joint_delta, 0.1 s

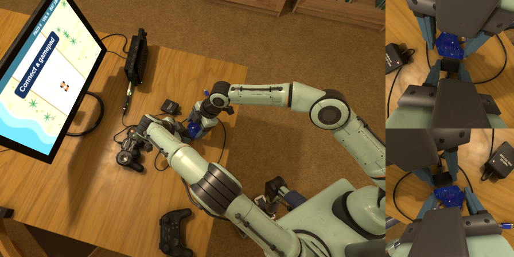R joints -23 64 16 56 -24 52 -43, 451 188 29, 5 37 -93, 99 -14 0, 69. L joints 10 43 -8 68 17 67 -121, 448 239 26, -4 -49 -87, -100 9 0, 43. Torso joints 252. Camera 168 379 893, 31 -20 -93, -50 -87 2

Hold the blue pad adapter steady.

R496505498494499497504490 L510522516468508537480491
